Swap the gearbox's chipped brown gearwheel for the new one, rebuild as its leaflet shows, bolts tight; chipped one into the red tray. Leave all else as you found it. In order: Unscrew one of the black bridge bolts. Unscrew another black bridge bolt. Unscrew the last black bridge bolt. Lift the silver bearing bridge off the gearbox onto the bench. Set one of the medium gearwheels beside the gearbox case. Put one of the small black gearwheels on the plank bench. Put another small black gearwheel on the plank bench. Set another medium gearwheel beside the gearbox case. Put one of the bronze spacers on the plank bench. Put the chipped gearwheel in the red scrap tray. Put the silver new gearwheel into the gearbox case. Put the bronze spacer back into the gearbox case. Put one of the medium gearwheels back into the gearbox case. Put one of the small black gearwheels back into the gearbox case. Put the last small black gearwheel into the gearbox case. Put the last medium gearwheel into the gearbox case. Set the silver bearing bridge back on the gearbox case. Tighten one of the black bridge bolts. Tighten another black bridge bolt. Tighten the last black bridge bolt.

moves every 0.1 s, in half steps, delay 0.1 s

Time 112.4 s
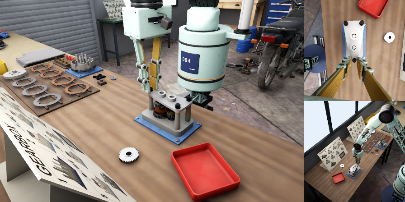C530 R498574402500600500416500446022e525387455

R500500500500584500500
R500500500500586500500
R500500500500586500500
R500500500500586500500
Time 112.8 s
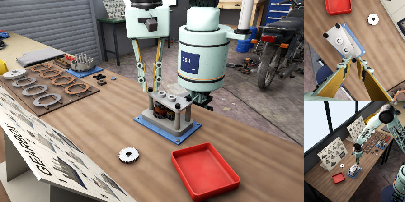C530 R498574402500600500400500504022e525387455

R500500500500586500500
R500500500500586500500
R500500500500584500500
R500500500500584500500
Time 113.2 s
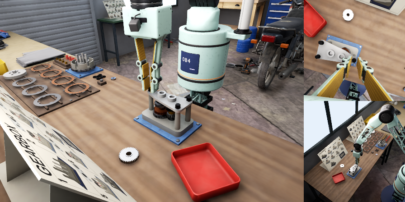C530 R498574402500600500421500562022e525387455

R500500500500586500500
R500500500500586500500
R500500500500586500500
R500500500500586500500
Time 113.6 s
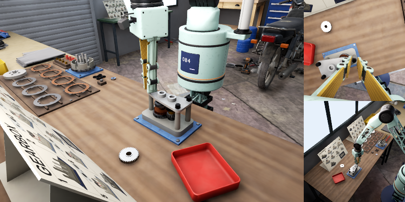C530 R498574402500600500471500596022e525387455

R500500500500586500500
R500500500500584500500
R500500500500584500500
R500500500500586500500
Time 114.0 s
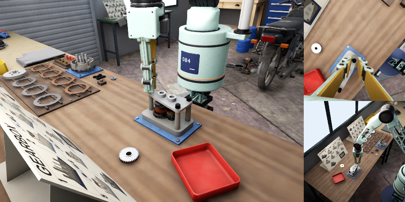C530 R498574402500600500532500595022e525387455

R500500500500586500500
R500500500500586500500
R500500500500584500500
R500500500500584500500
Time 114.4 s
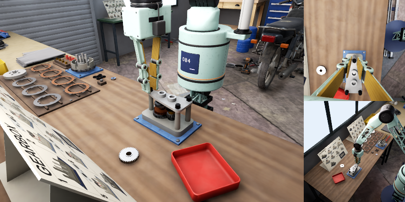C530 R498574402500600500581500558022e525387455

R500500500500586500500
R500500500500586500500
R500500500500586502500
R500500500500570502500
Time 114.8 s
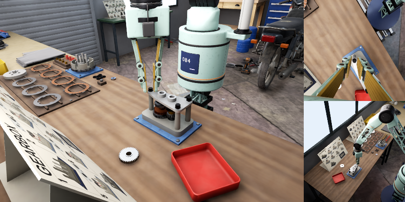C530 R498574402500600500600500500022e525387455

R502500500500536500500
R500500500500510500500
hold
R500500500500498500478
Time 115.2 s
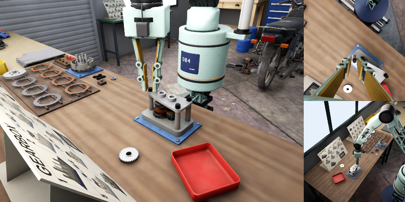C530 R498574402500600500597500475022e525387455

hold
hold
hold
hold
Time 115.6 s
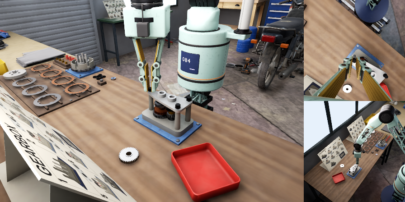C530 R498574402500600500597500476012e525387455

hold
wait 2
R500500500500466500500
R500500500500432500500
R500500500500414500500
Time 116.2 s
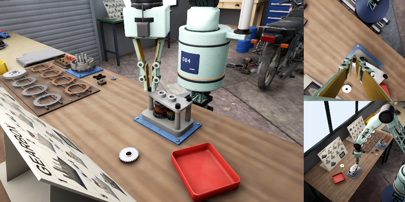C530 R498574402500600500599500484012e525387455

R500500500500414500500
R500500500500416500500
R500500500500416500500
R500500500500414500500
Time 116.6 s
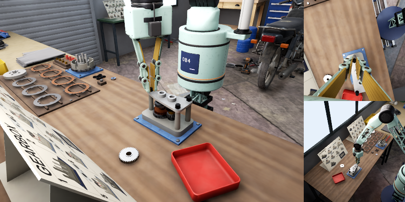C530 R498574402500600500590500544012e525387455

R500500500500414500500
R500500500500414500500
R500500500500414500500
R500500500500414500500
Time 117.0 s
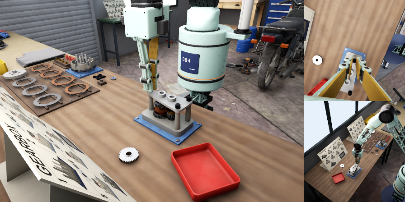C530 R498574402500600500547500588012e525387455

R500500500500414500500
R500500502500414500500
R500500502500416500500
R500500502502414500500
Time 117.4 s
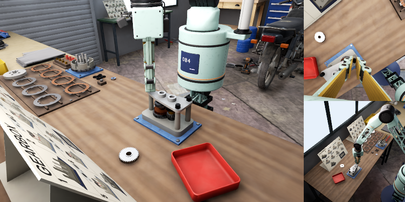C530 R498574402500600499487501599012e525387455

R500500502502414500500
R500500502500414500500
R500500502500416500500
R500500502500416500500
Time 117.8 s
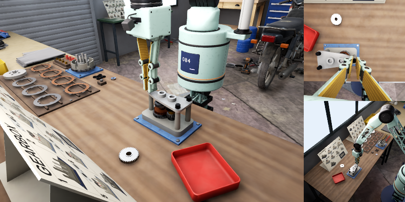C530 R498574402500600500432500573012e525387455

R500500502502414502500
R500500502500414502500
R500500502500414500500
R500500502500414500500
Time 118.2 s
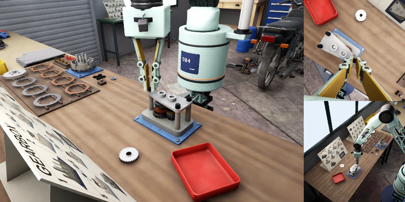C530 R498574402500600500402500520012e525387455

R500500502502414500500
R498500502502414502500
R498500502500414500500
R498500502500414500500
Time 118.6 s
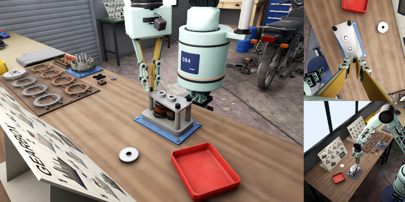C530 R498574402500600500409500459012e525387455

R498500502500416502500
R498500502502416502500
R498500502500414500500
R498500502500414500500
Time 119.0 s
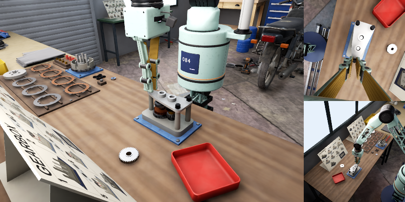C530 R498574402500600500449500414012e525387455

R498500502500414502500
R498500502501414504500
R498500500502424500510
R498500500500456500500
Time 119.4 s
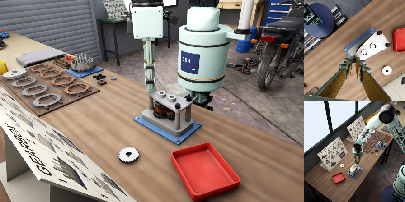C530 R498573402499600500509500400012e525387455

R498500500500486500500
hold
R500500500500512500500
R500500500500542500500
